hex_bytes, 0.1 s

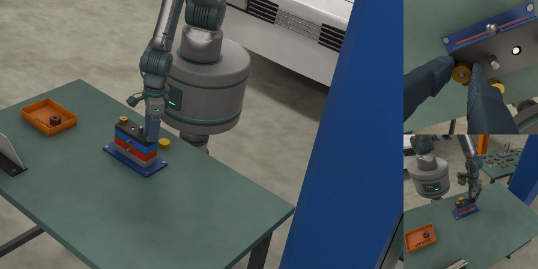R -30 1049 1522, 0 100 0, -23 0 97, 24. Base. Camera 1170, 7 56 83, 99 -12 0

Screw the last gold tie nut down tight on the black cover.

7E480180181980CAE6FFF800800800
